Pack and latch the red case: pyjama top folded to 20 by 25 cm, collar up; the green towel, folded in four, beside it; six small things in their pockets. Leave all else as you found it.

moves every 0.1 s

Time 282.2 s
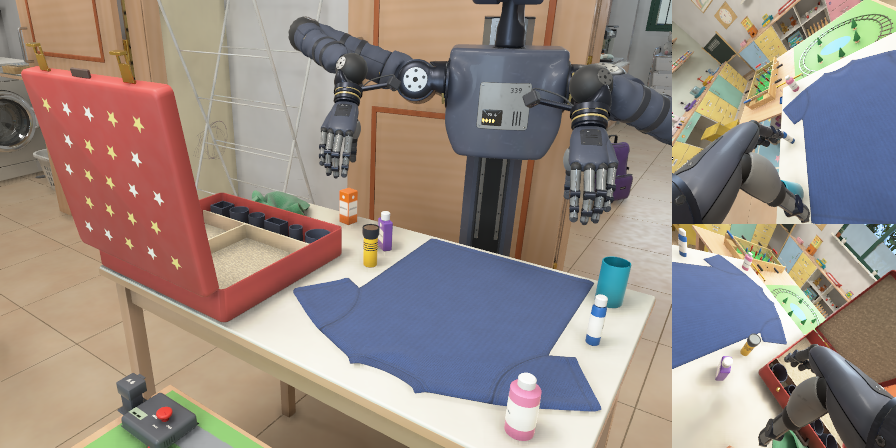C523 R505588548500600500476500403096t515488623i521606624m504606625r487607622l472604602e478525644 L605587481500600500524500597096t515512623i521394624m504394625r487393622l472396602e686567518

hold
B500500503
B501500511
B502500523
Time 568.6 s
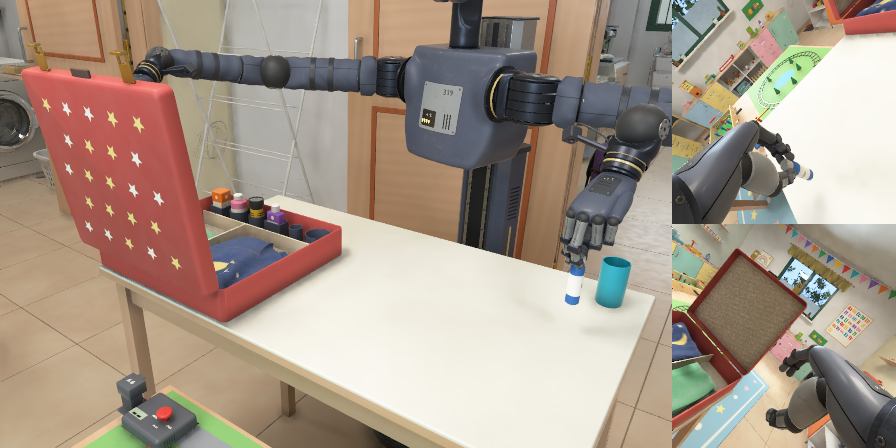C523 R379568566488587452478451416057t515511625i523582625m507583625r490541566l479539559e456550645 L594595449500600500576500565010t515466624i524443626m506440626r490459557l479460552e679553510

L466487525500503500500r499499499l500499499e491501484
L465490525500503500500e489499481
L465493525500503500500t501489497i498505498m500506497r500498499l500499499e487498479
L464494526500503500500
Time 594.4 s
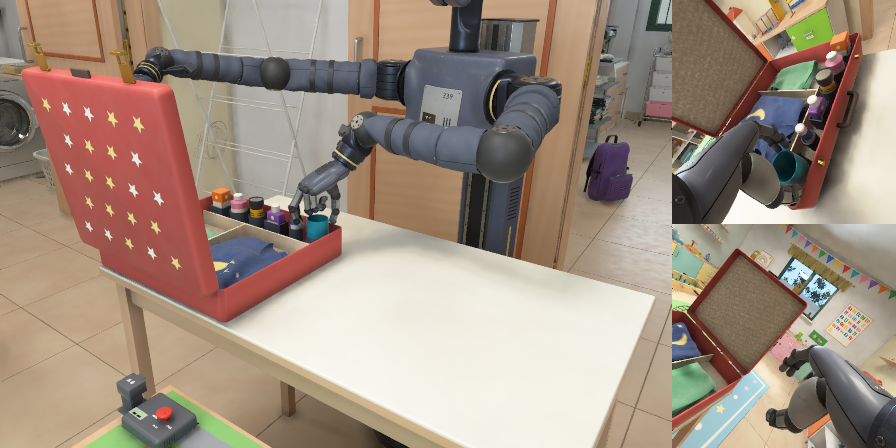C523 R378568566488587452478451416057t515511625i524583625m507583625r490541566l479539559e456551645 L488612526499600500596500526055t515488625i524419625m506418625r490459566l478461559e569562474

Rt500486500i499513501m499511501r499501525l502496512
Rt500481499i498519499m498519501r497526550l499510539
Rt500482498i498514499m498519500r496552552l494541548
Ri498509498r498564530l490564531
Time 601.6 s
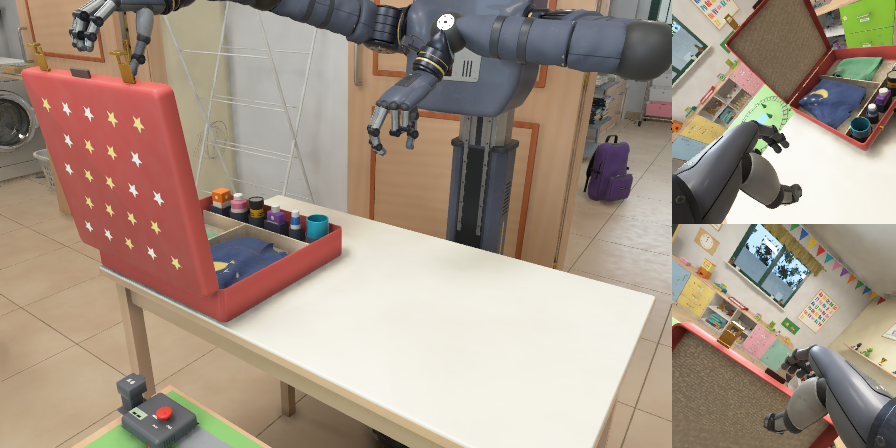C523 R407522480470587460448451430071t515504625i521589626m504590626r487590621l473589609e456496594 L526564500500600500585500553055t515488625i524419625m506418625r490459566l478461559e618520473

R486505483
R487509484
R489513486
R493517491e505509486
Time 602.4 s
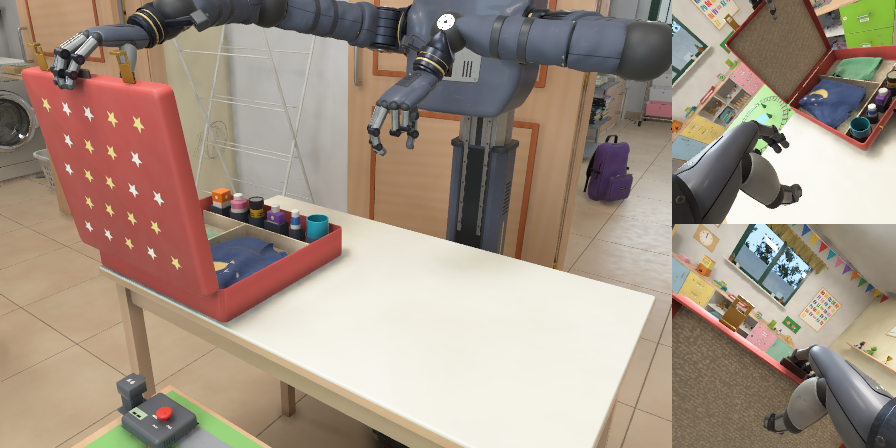C523 R402535473470587460448450430071t515504625i521589626m504590626r487590621l473589609e459505583 L526564500500600500585500553055t515488625i524419625m506418625r490459566l478461559e618520473

R501511500
R501506500
Ri500499500
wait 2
Rl499502499
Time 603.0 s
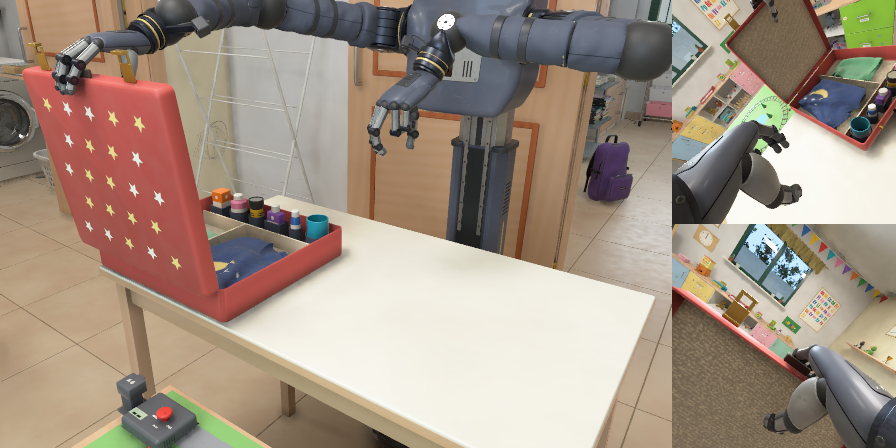C523 R402538472470586460449450431071t515504625i521591625m504590626r487590621l473590609e459506583 L526564500500600500585500553055t515488625i524419625m506418625r490459566l478461559e618520473

R502503502i501498500l499503499
R503503504
R504502505l499503499
R504502505i500497500
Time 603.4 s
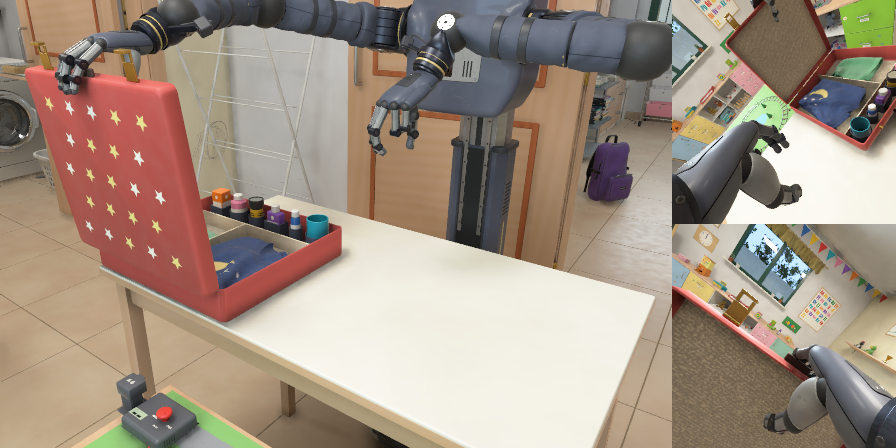C523 R403538474470586460448450431072t515504625i521591625m504590626r487590621l472593608e458505585 L526564500500600500585500553055t515488625i524419625m506418625r490459566l478461559e618520473

R504502504l500499500
R504502504
R504502505i500497501e498494506
R504502505i500497501
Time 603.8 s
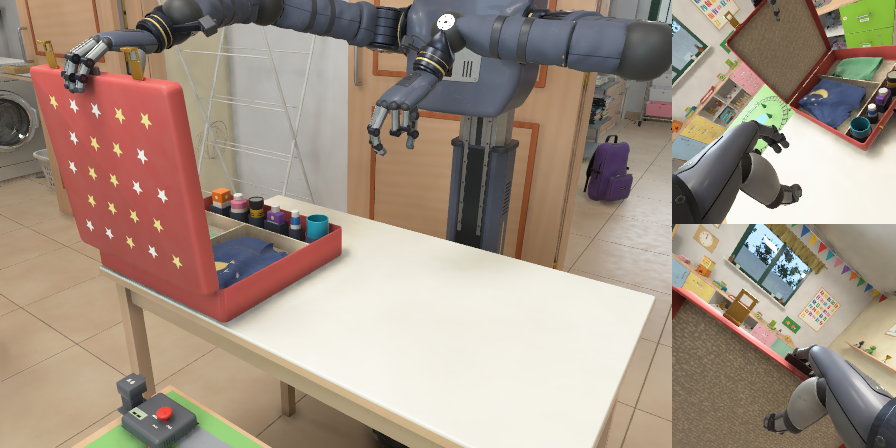C523 R405537476470586459448450431071t515504625i521590625m504590626r487590621l472592608e457504588 L526564500500600500585500553055t515488625i524419625m506418625r490459566l478461559e618520473

R504501505
R504502505i500496501
R504502505
R504502504501501500500
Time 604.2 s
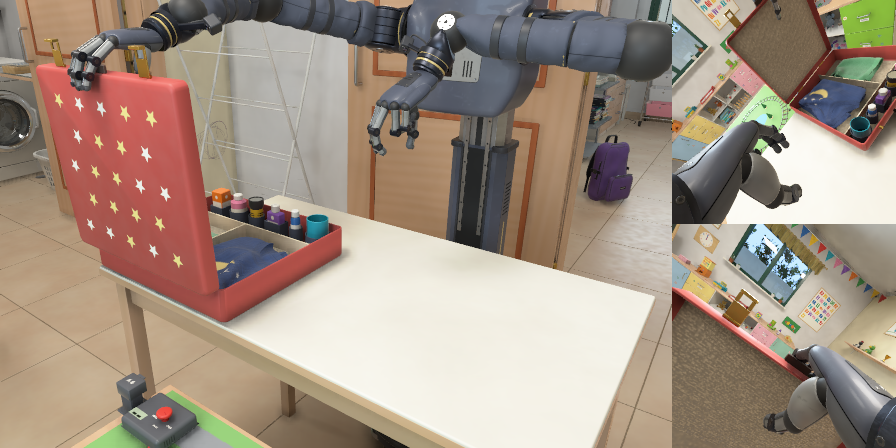C523 R406537478470586459448450431071t515504625i521590625m504590626r487590621l472592608e456502591 L526564500500600500585500553055t515488625i524419625m506418625r490459566l478461559e618520473

R503502504
R503502505
R504502505
R503502505
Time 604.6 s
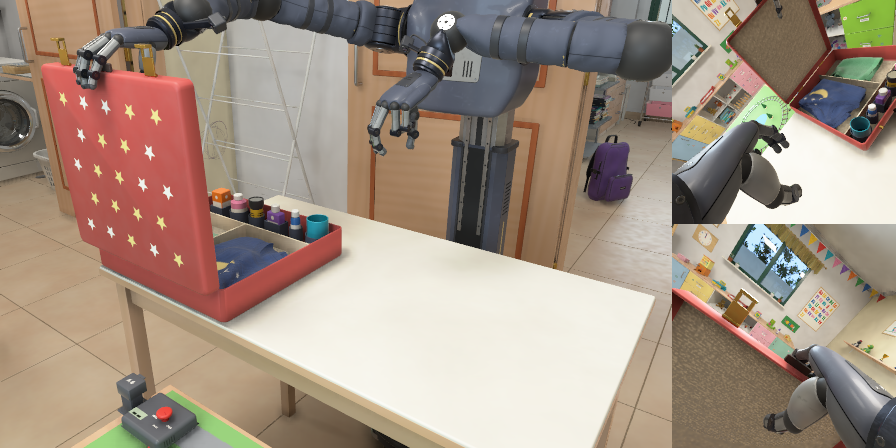C523 R408536479470586460448450431071t515504625i521590626m504590626r487590621l472592608e455502594 L526564500500600500585500553055t515488625i524419625m506418625r490459566l478461559e618520473

R503502504
R502502503
R501502502
hold
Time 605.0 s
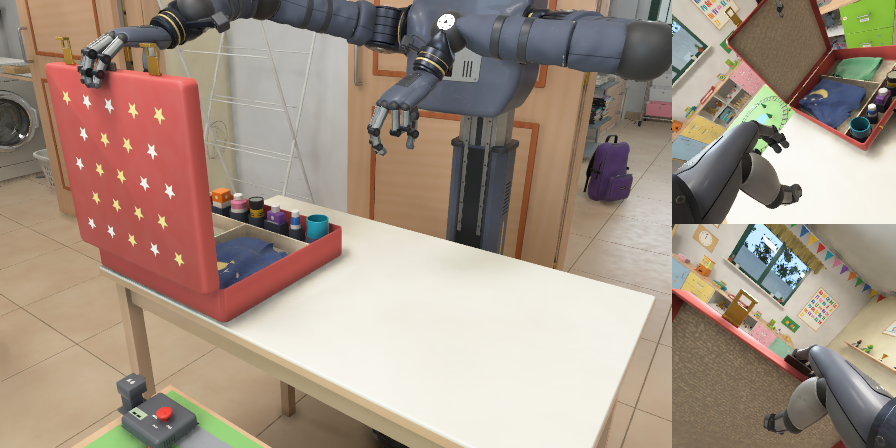C523 R409536481470586460448450431071t515504625i521589626m504590626r487590621l472592608e455501595 L526564500500600500585500553055t515488625i524419625m506418625r490459566l478461559e618520473

hold
R501502501
R504502505
R507501510
R511501515
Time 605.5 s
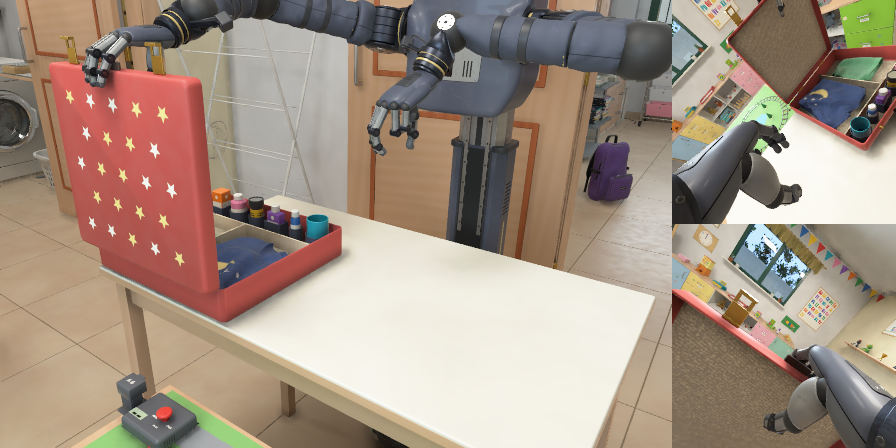C523 R410536483470586460448450431071t515504625i521589626m504590626r487590621l472592608e454501598 L526564500500600500585500553055t515488625i524419625m506418625r490459566l478461559e618520473

R514501519i501498500e495496522
R515501520500499499500e495496524
R515501520e495499522
R515502520e496501523
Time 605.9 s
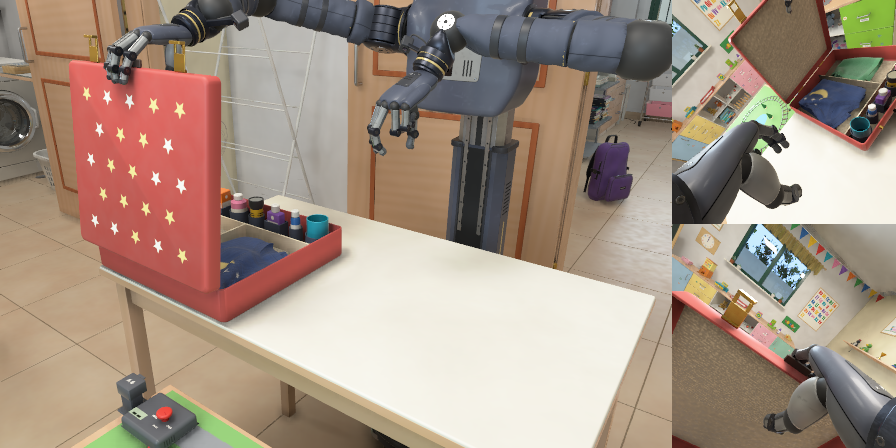C523 R417536491470587459448450431070t515504625i522588626m504590626r487590621l472592608e451500608 L526564500500600500585500553055t515488625i524419625m506418625r490459566l478461559e618520473

R515503520500500501500i499500500e496503522
R515503520i499501500e497503521
R515504520e498502521
R514505520499500500500
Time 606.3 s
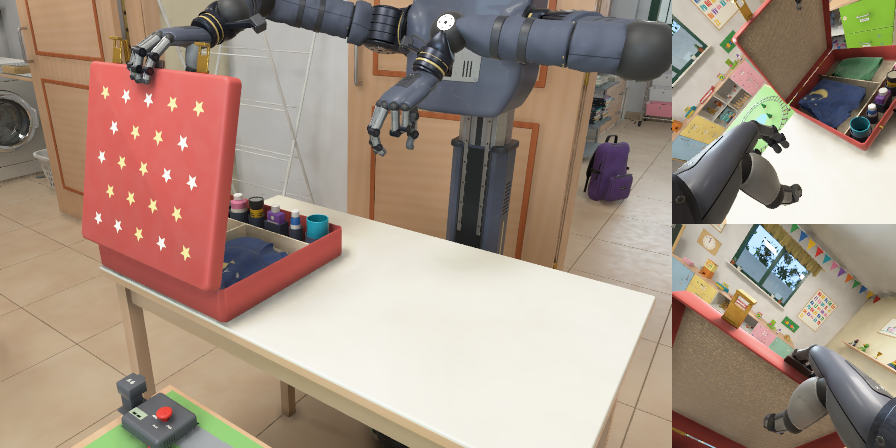C523 R423537500470586459448449431070t515504625i521588626m504590626r487590621l472592608e450502617 L526564500500600500585500553055t515488625i524419625m506418625r490459566l478461559e618520473

R514506519499500501500i500501500
R515507519499500501500
R515508519498500501500
R514509518498500501500
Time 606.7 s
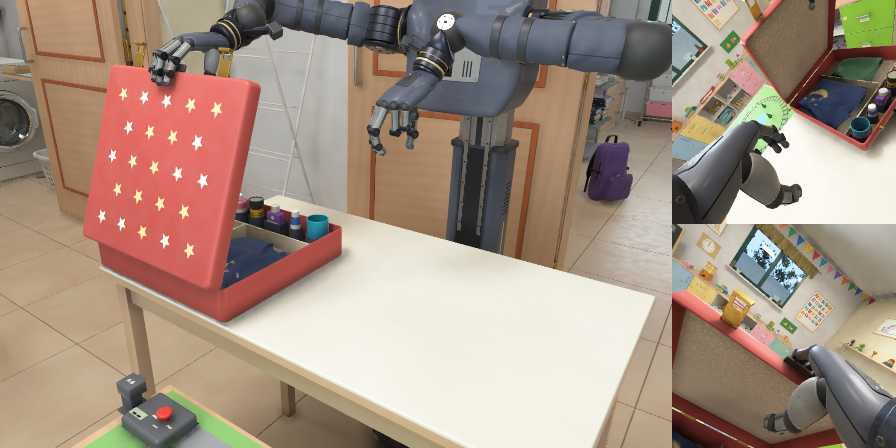C523 R429540508468584457449446433071t515504625i521589626m504590626r487590621l472592608e449505626 L526564500500600500585500553055t515488625i524419625m506418625r490459566l478461559e618520473

R514509518499500501500
R514510518498500501500e501505516
R513511518498500502500e501506516
R513512517498500502500
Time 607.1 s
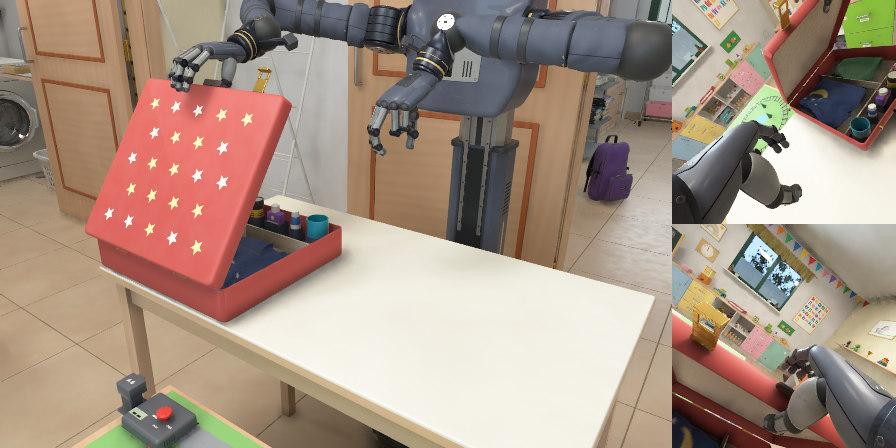C523 R434544515466583455450444434071t515504625i521589626m504590626r487590621l472592608e449509634 L526564500500600500585500553055t515488625i524419625m506418625r490459566l478461559e618520473

R513514517498499501500
R513514517498499501500
R512513516498500502500
R509511512t500501500
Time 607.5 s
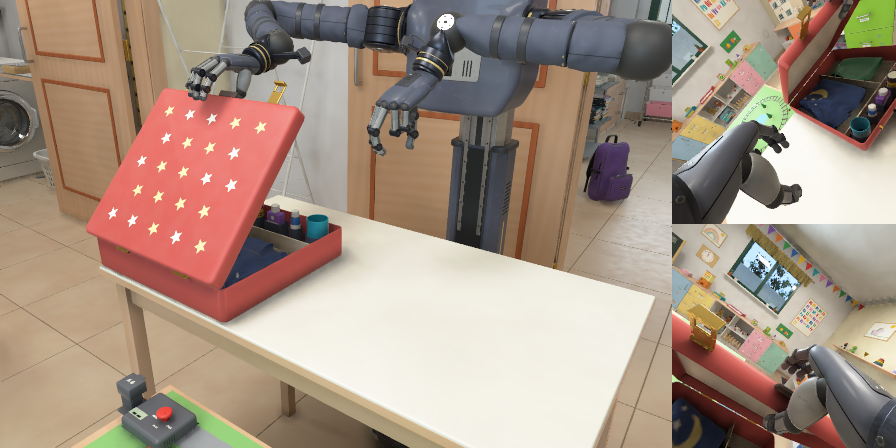C523 R440550524464580452452440436071t515503625i521589626m504590626r487590621l472592608e450514640 L526564500500600500585500553055t515488625i524419625m506418625r490459566l478461559e618520473

R506508507499500501500t500501499
R503504503
hold
hold
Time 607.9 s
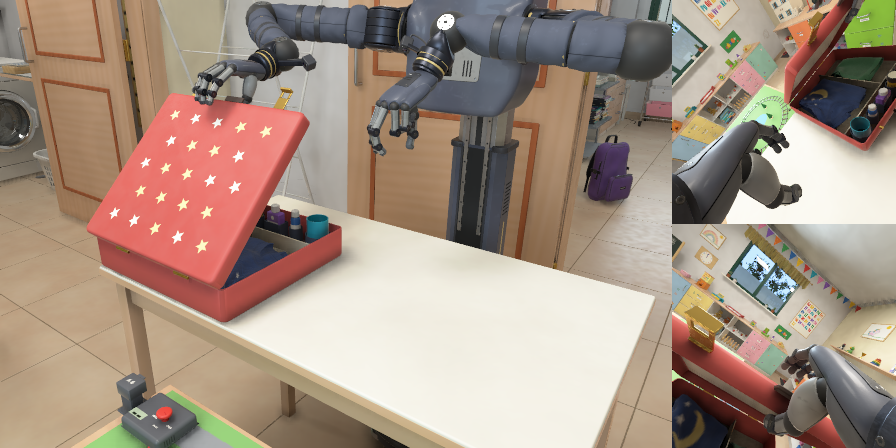C523 R442553525463579451453439437071t515504624i521589626m504590626r487590621l472592608e450515642 L526564500500600500585500553055t515488625i524419625m506418625r490459566l478461559e618520473

Rt499500500
R501500500
R503504504
R506509507499500501500
R508512511498500501500t500501501
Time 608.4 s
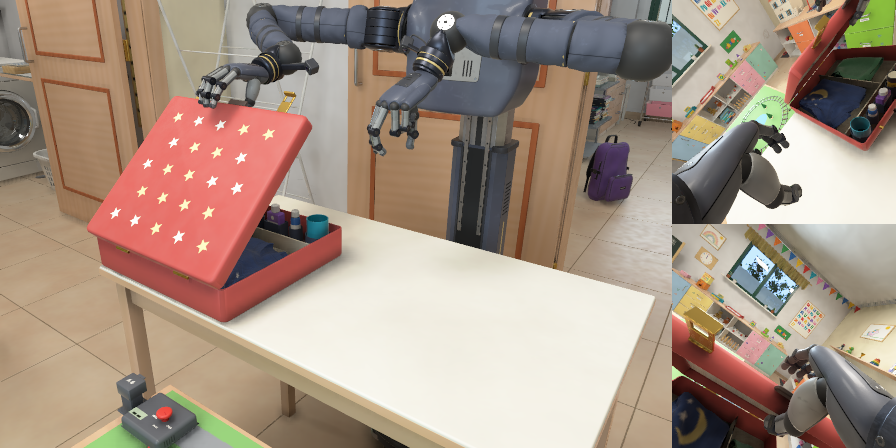C523 R444555527463578450453438437071t514503624i521589626m504590626r487590621l472592608e450516643 L526564500500600500585500553055t515488625i524419625m506418625r490459566l478461559e618520473

R510515513498500501500
R511517513498500502500
R511518513497500502500
R510518512497500501500t501501500
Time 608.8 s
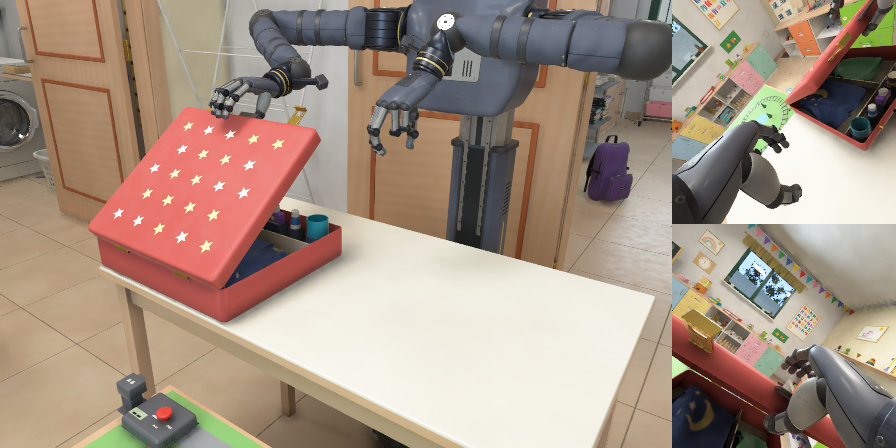C523 R448561533461576448455434440071t514504625i521589626m504590626r487590621l472592608e451520647 L526564500500600500585500553055t515488625i524419625m506418625r490459566l478461559e618520473

R509519512498500501500
R509520512498500502500e501506502
R509520511498500502500e500504500
R508520510498500502500
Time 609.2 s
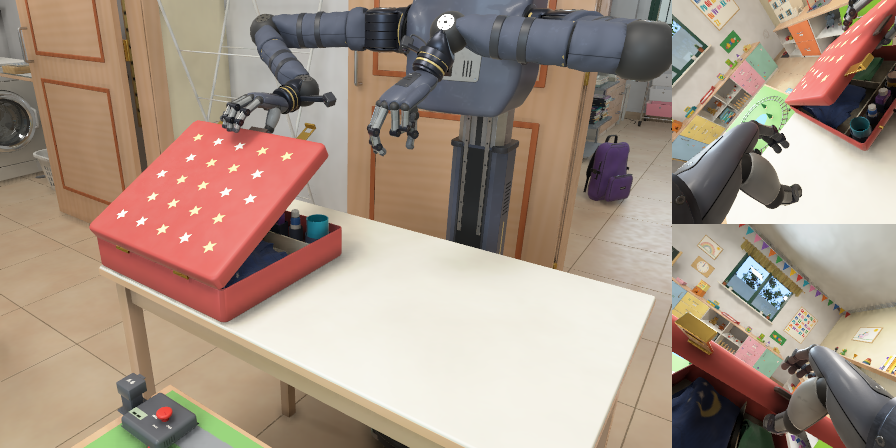C523 R452571538459572445457431442071t515504625i521589626m504590626r487590621l472592608e452523648 L526564500500600500585500553055t515488625i524419625m506418625r490459566l478461559e618520473

R508520509498500501500
R507521509498500501500
R507521509498500502500
R507522508498500502500
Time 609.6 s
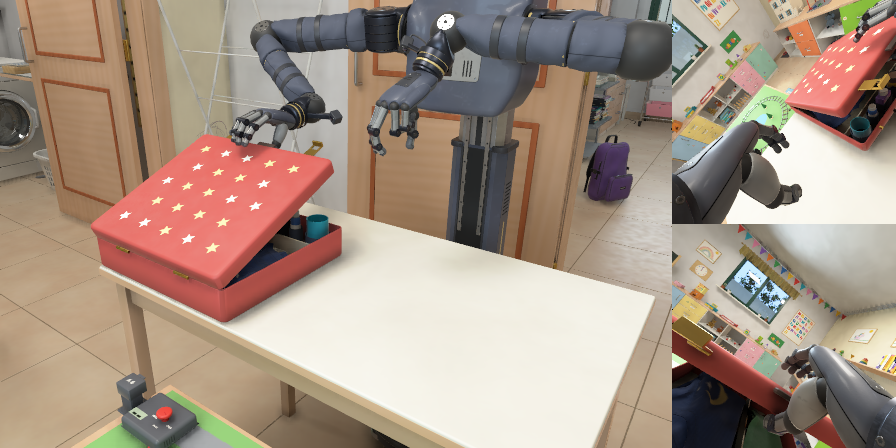C523 R455580542457569442459428445071t515504625i521589626m504590626r487590621l472592608e452527647 L526564500500600500585500553055t515488625i524419625m506418625r490459566l478461559e618520473

R506522508498500501500
R505522508498500501500
R506522507498500502500
R506522507498500502500
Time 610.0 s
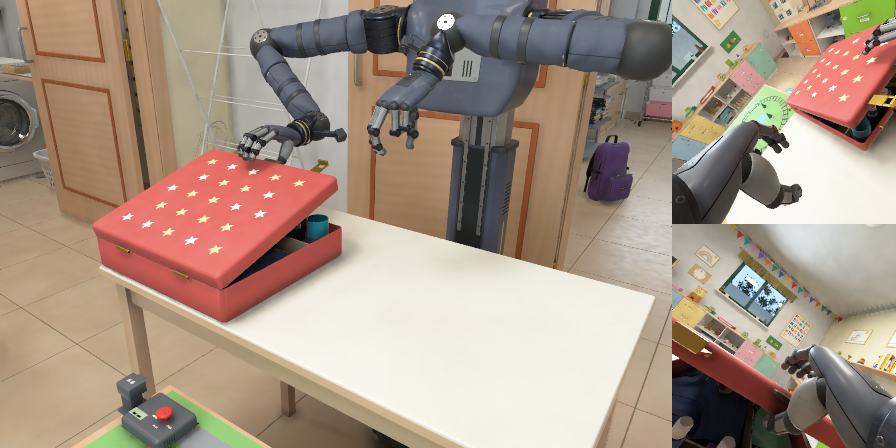C523 R457589545455566440460425447071t515504624i521589626m504590626r487590621l472592608e451532645 L526564500500600500585500553055t515488625i524419625m506418625r490459566l478461559e618520473

R505522507t500502500
R504517505499500501500
R502511503
hold
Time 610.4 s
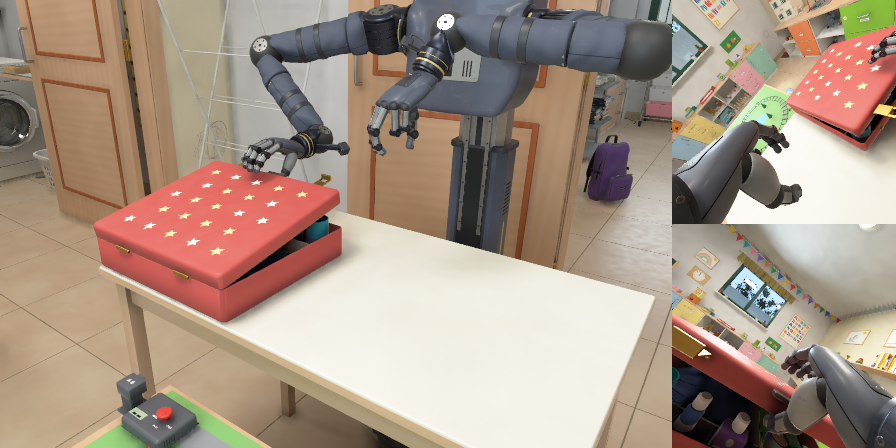C523 R459596547454565439461424448070t515504624i521589626m504590626r487590621l472592608e452537642 L526564500500600500585500553055t515488625i524419625m506418625r490459566l478461559e618520473

Rt499501500
hold
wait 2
R501501502
R502503503
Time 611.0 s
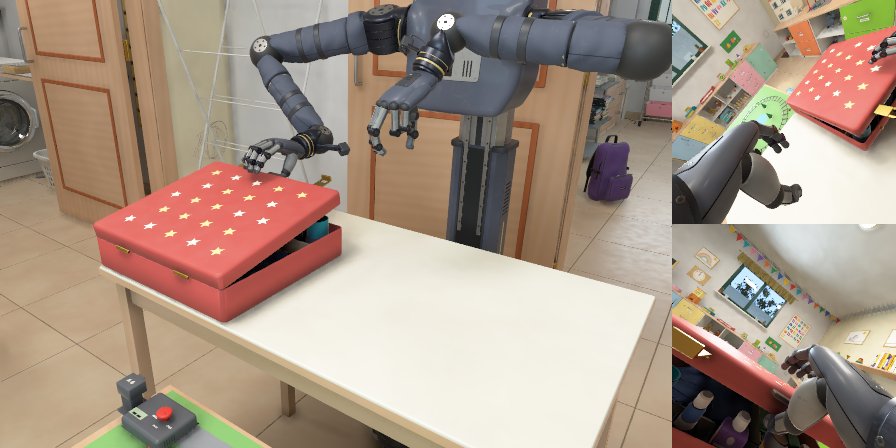C523 R459596547454565439461424448071t515504624i521589626m504590626r487590621l472592608e452537642 L526564500500600500585500553055t515488625i524419625m506418625r490459566l478461559e618520473

R503505504
R503505504499500500500
R503505504
R504505504
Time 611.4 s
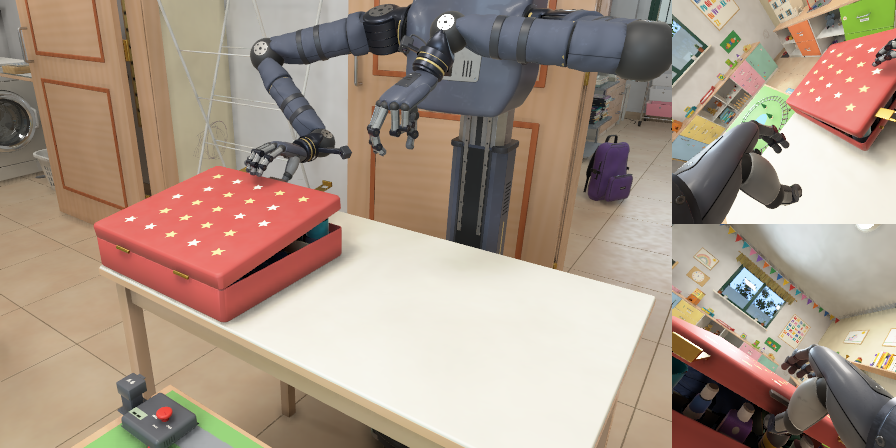C523 R460599549454564438461423449071t515504624i521589626m504590626r487590621l472592608e452538642 L526564500500600500585500553055t515488625i524419625m506418625r490459566l478461559e618520473

R504506505
R504506505
R504506504t500501500
R503506503
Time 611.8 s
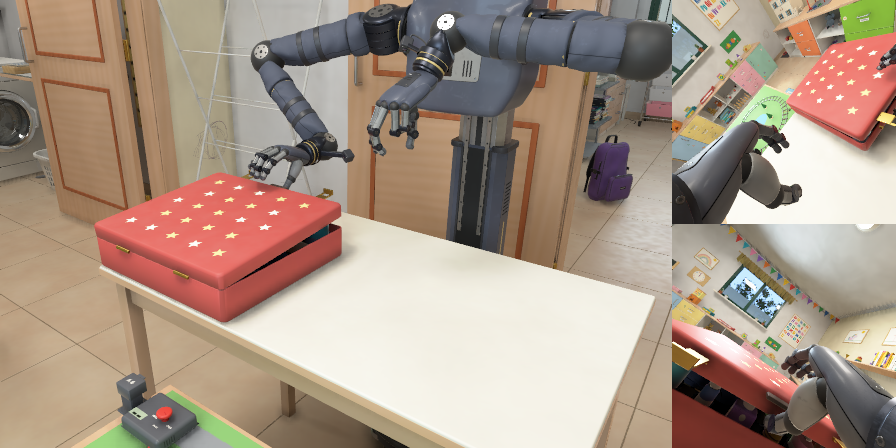C523 R462601551454564438461423449071t515504624i521589626m504590626r487590621l472592608e452540641 L526564500500600500585500553055t515488625i524419625m506418625r490459566l478461559e618520473

R501506502t500501500
R500507501e502506501
R501508500t501501500e502507502
R501508501e502507500
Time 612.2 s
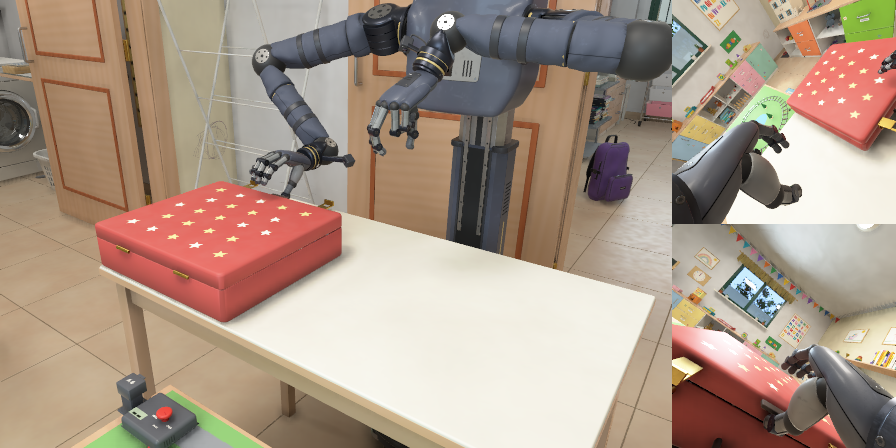C523 R462605551454564438461423449071t515503624i521589626m504590626r487590621l472592608e453542641 L526564500500600500585500553055t515488625i524419625m506418625r490459566l478461559e618520473

R500507501e502506499
R500507500t500501500e501505499
R501506500
R500504500
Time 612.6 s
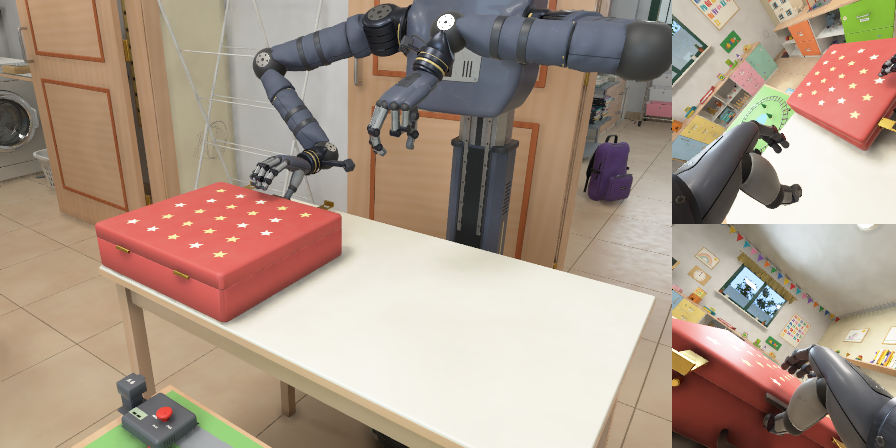C523 R462607552454564438461423449071t515504624i521589626m504590626r487590621l472592608e453544641 L526564500500600500585500553055t515488625i524419625m506418625r490459566l478461559e618520473

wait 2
R501500500
hold
Li500499500
Lt516493501i500489500m500495501r500501501
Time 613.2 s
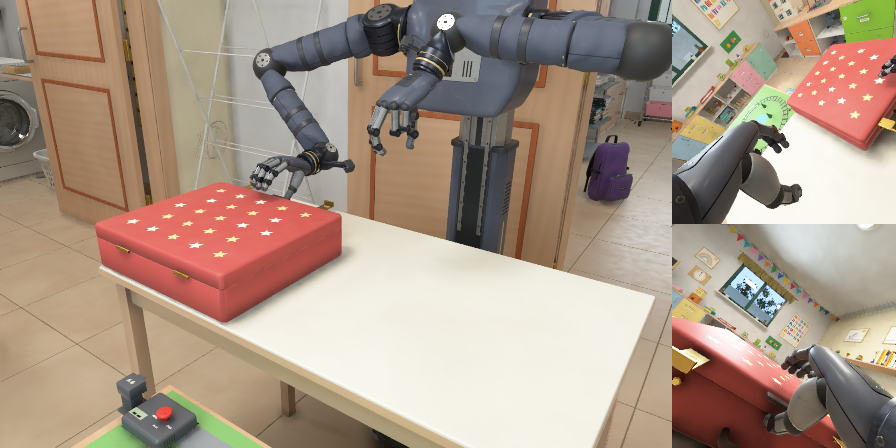C523 R462608551454564438461423449071t515504624i521589626m504590626r487590621l472592608e453545641 L526564500500600500585500553055t515488625i524418625m506418625r490459566l478461559e618520473

Lt543470493i501471495m500480502r500502515l501502505
Lt554447477i502450481m499455496r496477547l497493529
Lt538431460i502452475m498441482r492425549l487458544
Lt502433454i501471481m498451476r492395514l477424526
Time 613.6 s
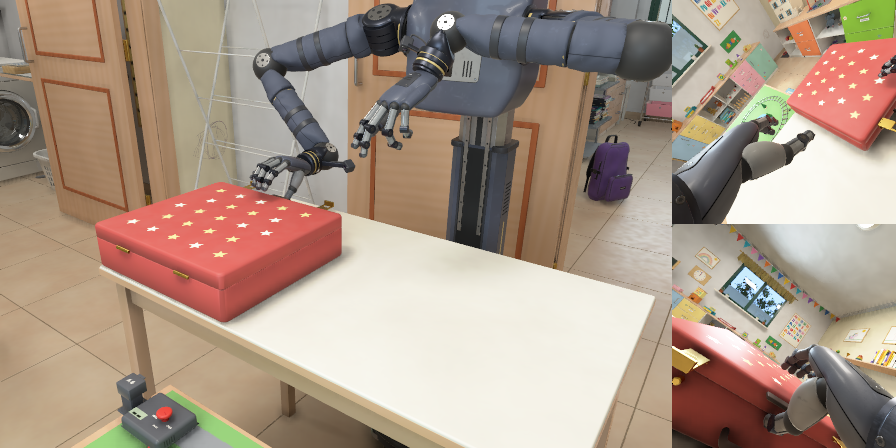C523 R462608551454564438461423449071t515504624i521589626m504590626r487590621l472592608e453545641 L526564500500600500585500553049t575430597i526365606m505365618r485418621l470443599e618520473

Lt485455468i500489491l483427501
Lt489481486i500495495m499495496r500470486l493462490
Lt496497498i499517511m500510509r501497498l500488492
Lt500512512i497568515m500555522r502529517l501506504
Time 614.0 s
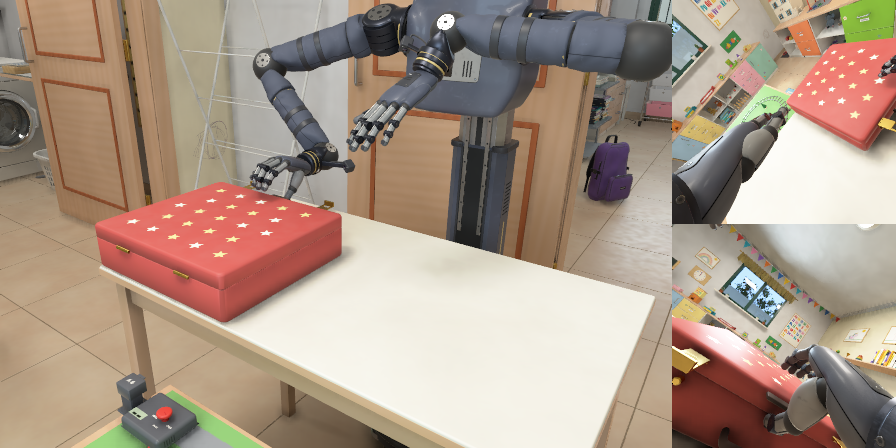C523 R462608551454564438461423449071t515504624i521589626m504590626r487590621l472592608e453545641 L526564500500600500585500553022t561400576i526369608m504357612r483363605l459385593e618520473

Lt492522521i495596484m501598496r505578508l508542511
Lt479531523i495576452m501595455r507598468l517575489
Lt477523515m500556441r506572443l517568460
Lt483515507r503526447l515535453
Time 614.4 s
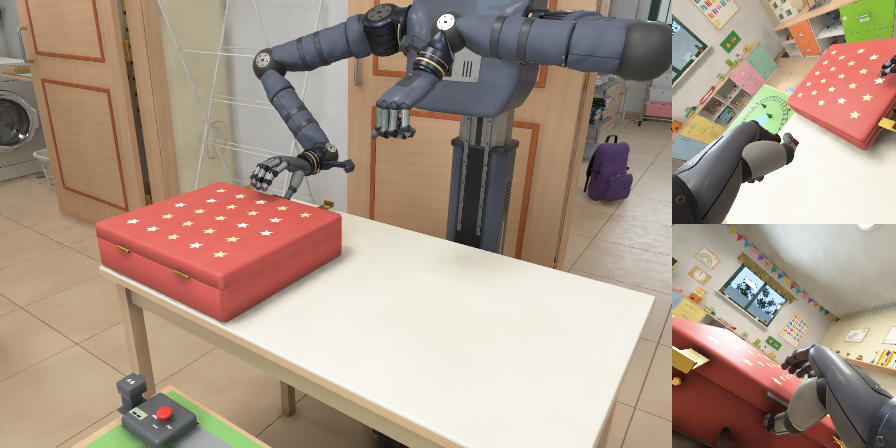C523 R462608551454564438461423449071t515504624i521589626m504590626r487590621l472592608e453545641 L526564500500600500585500553000t539429601i520458569m505460574r490464574l477462574e618520473

Lt492506502l506506472
Lt498504501i500500495m500500494r500498492l501500492
Rt500496500i500505500m500504500r500504500l500503499 L499501500m500499496l500499495
R501499502t500491500i500509500m500508500r500508500l500507497 L493504501500501500500t499502500l500500498
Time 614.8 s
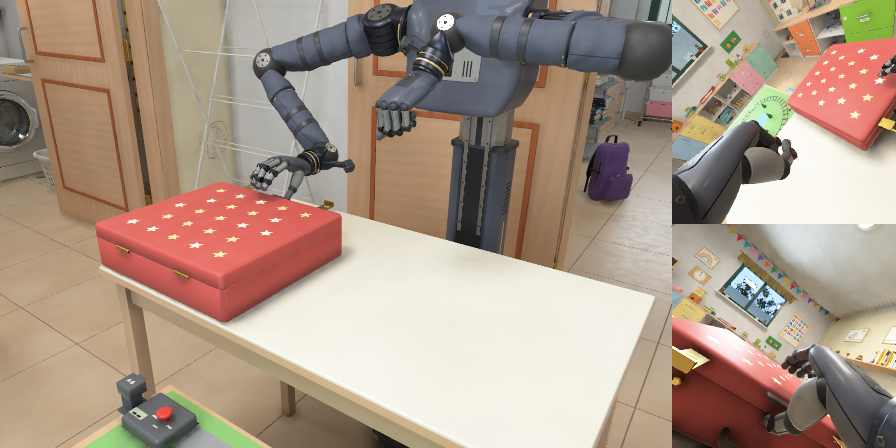C523 R462608551454564438461423449074t515503624i521592626m504592626r487592622l472593607e453545641 L526565500500600500585500553000t535434602i520458564m506460565r490462559l478463556e618520473

R502499503t500492500 L486509503500502501500t500501500r500500499l500500498
R503499504l500503499 L479513504499503501500t499500500l500500499
R503498505 L475516504499504501500
R503497505 L473516505499504502500
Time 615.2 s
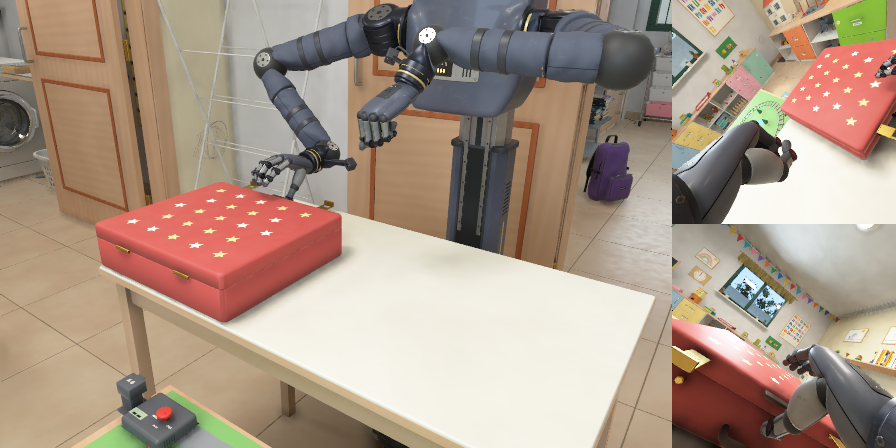C523 R463607553454564438461423449087t515496624i521598626m504598626r487598621l472598606e453544642 L516570501499600499587501549000t535435602i520458563m506460564r490462559l478463555e611524474

R503496505501501501500l500501500 L472516505499504502500
R503496505l500501500 L472516504499504502500
R502496505500500500500 L472515504499503502500e477507506
R502495505 L472515504499503502500e479507506
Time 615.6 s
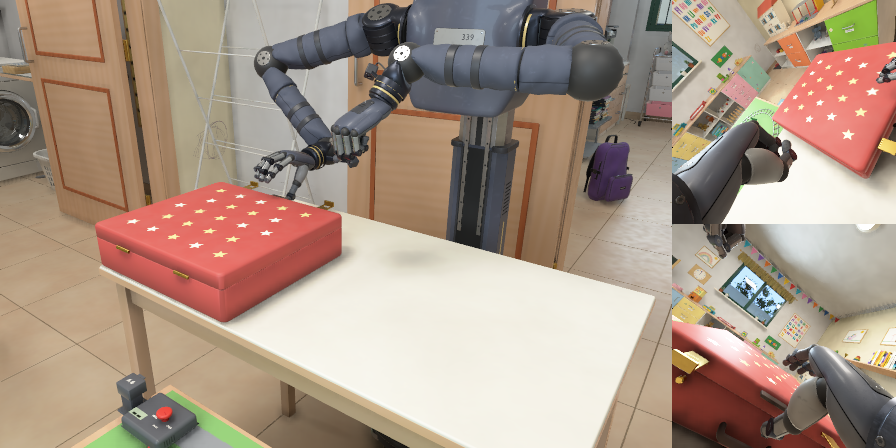C523 R464605556454564439461423449088t515496624i521598626m504598626r487598621l472599605e454543644 L504577503496600498590504544000t535435602i520458563m506460564r490462559l478463555e601528476

R502495505 L471514503499504502500e479508507
R501494505 L471514503499504502500e479509508
R500493506 L471512503500504502500e478507509
R499492507 L470511503500504502500
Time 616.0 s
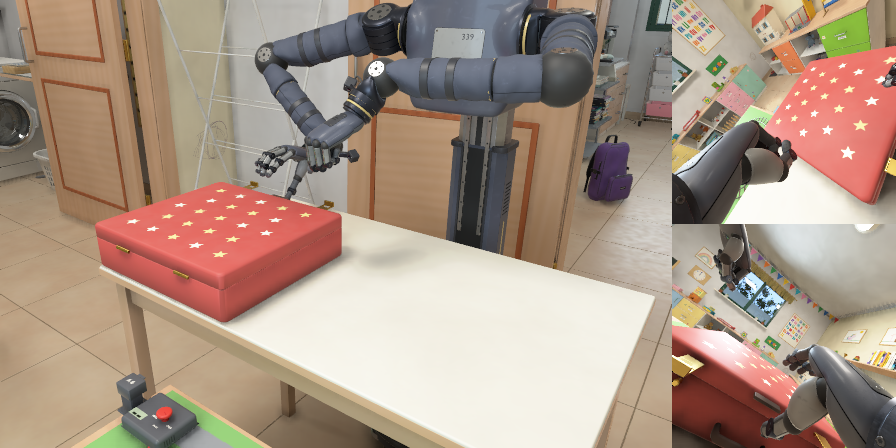C523 R465603558454564439461423449088t515496624i521598626m504598626r487598621l472599605e454541647 L491583504494600498592506539000t535435602i520458563m506460564r490462559l478463555e591531479

R498492508 L470511503499504503500
R497491509 L470511503499504503500
R496491509 L470511502499504502500
R494491510 L470511502499504502500
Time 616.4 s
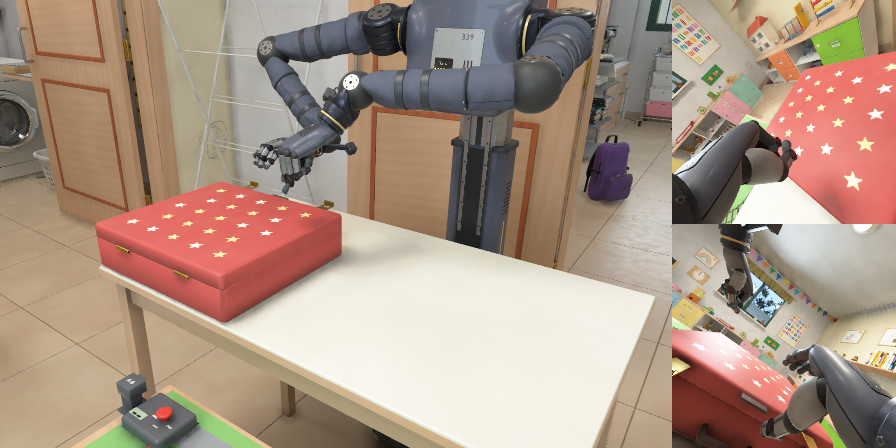C523 R463599562454564439461423449088t515496624i521598626m504598626r487598621l472599605e455538652 L477588505491600497594509533000t535435602i520458563m506460564r490462559l478463555e581535485

R493491510 L471512502499504502500
R492492511 L471512502500504502500
R491493511 L471512502500504503500
R489494510 L471514502499504503500e478505518
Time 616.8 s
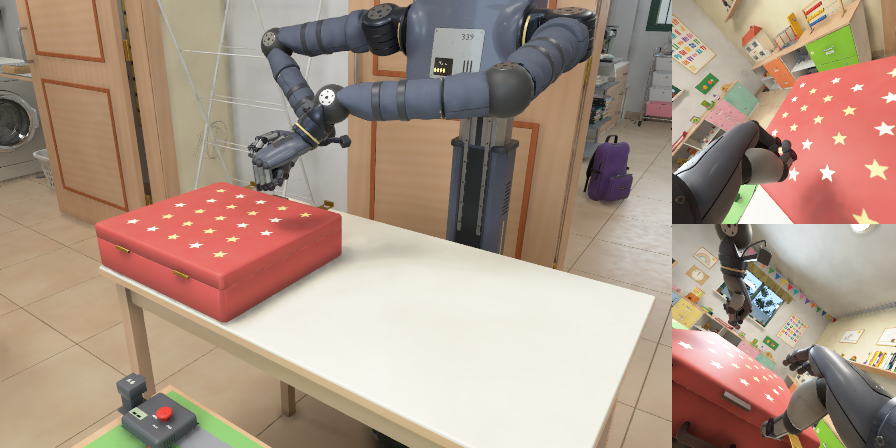C523 R459596567454564439461423449088t515496624i521598626m504598626r487598621l472599605e457532659 L464593506488599497596512527000t535435602i520458563m506460564r490462559l478463555e572538491

R488495510 L472516502499504502500
R483497512 L473517502499503502500
R478498514 L475519503499503502500
R474499514 L477520502500503502500
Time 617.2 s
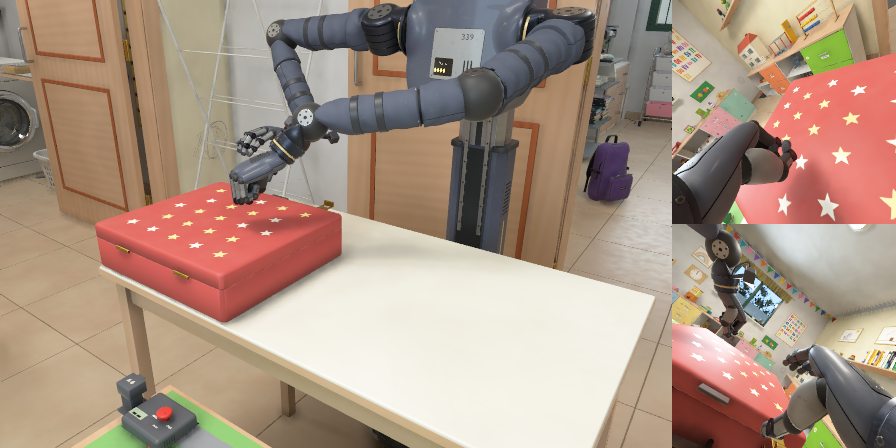C523 R451594572454564439461423449088t515496624i521598626m504598626r487598621l472599605e460527666 L453601507486599497597514521000t535435602i520458563m506460564r490462559l478463555e563542501

R474499514 L480520502500502501500
R479499511 L486515501500502501500
R485499507 L491509501
R493500503 L496505500
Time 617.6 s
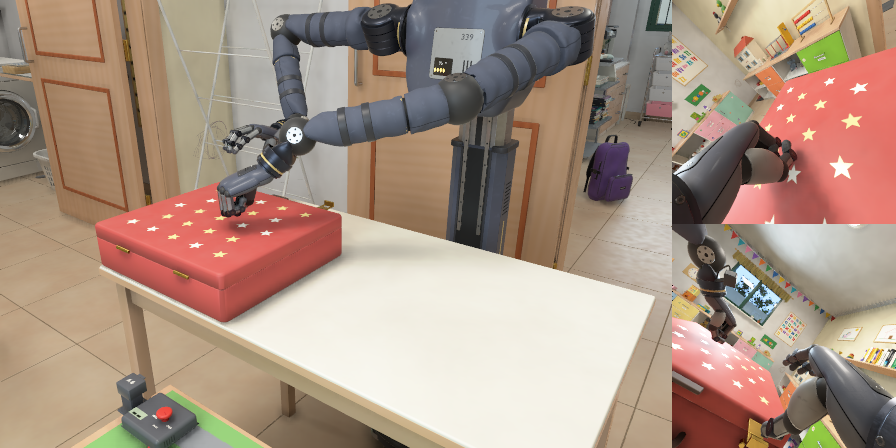C523 R442594576454564439461423449088t515496624i521598626m504598626r487598621l472599605e463524671 L447607508485599498597515519000t535435602i520458563m506460564r490462559l478463555e556545510

hold
hold
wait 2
L500502500
L500508500
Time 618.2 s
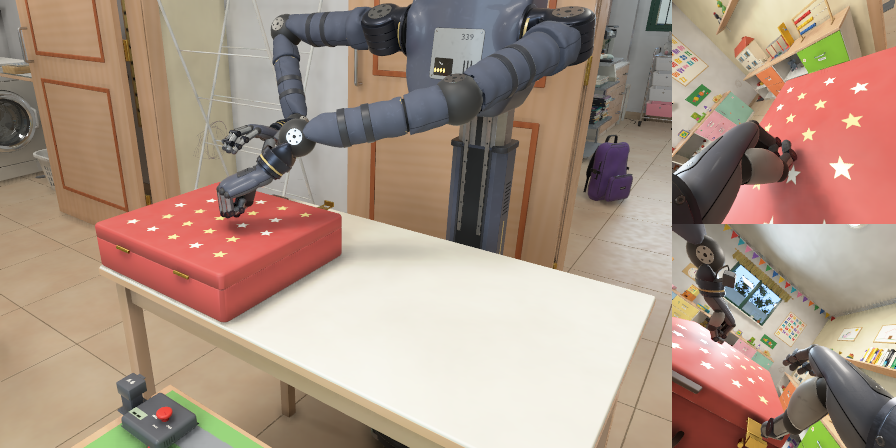C523 R442594576454564439461423449088t515496624i521598626m504598626r487598621l472599605e463524671 L447608507485599497597515519000t535435602i520458563m506460564r490462559l478463555e556546511

L500511500
L501510499
L500508500
L500507500
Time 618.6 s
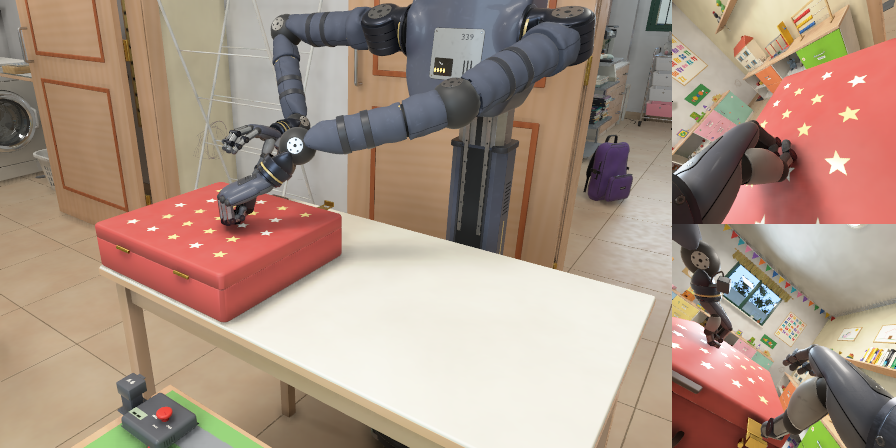C523 R443594576454564439461423449088t515496624i521598626m504598626r487598621l472599605e463524671 L447611507485599497597516519000t535434602i520458563m506460564r490462559l478463555e555548513

L501508500
L500509500
L500511500
L500512500499500499500t499502501
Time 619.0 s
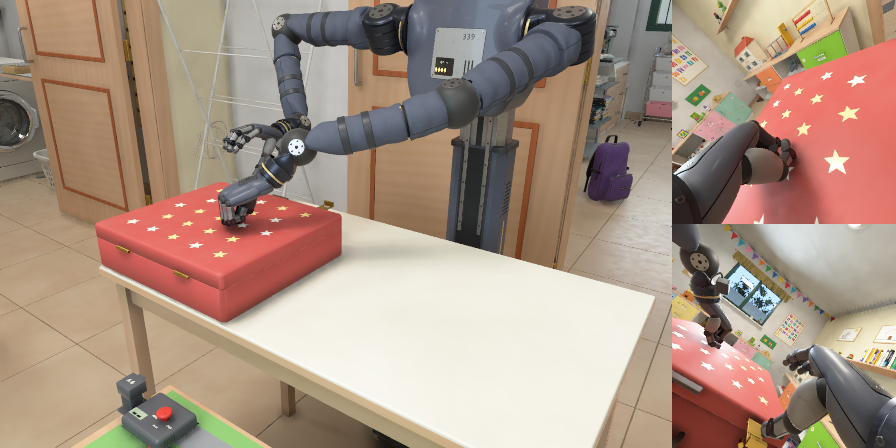C523 R443594576454564439462423449088t515496624i521598626m504598626r487598621l472599605e463524671 L447612507484599498597516519000t535433601i520458563m506460564r490462559l478463555e555548514

hold
L499513500t499503503
hold
L500514500
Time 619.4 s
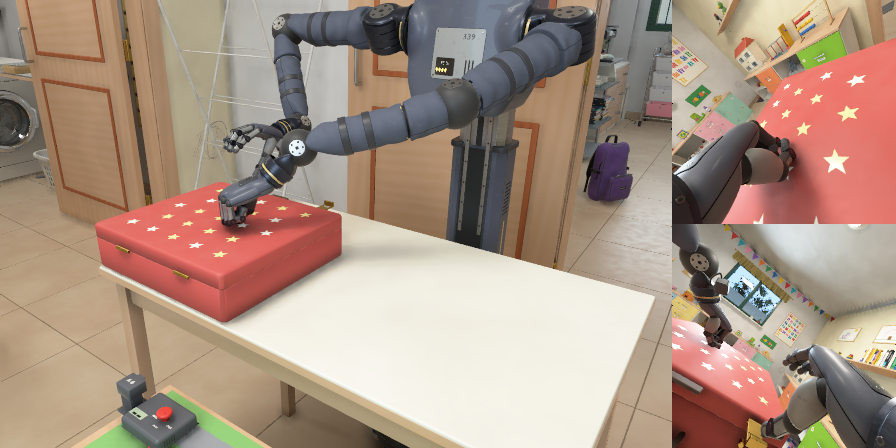C523 R443594576454564439462423449088t515496624i521598626m504598626r487598621l472599605e463524671 L447612508483599498597517519000t534433600i520458563m506460564r490462559l478463555e555549514

Lt499504504
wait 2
R496504498 Lt499505505
R495507497
R495511498
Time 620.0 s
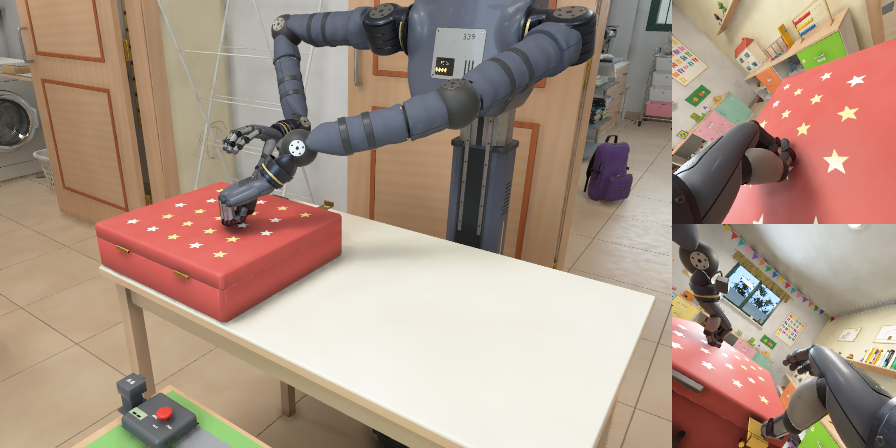C523 R443595576454564439462423449088t515496624i521598626m504598626r487598621l472599605e463524670 L447612508483599498597517519000t534433600i520458563m506460564r490462559l478463555e555549514

R497513500 Lt499506505
R498514500 Lt499506506
R498515501
R498515500
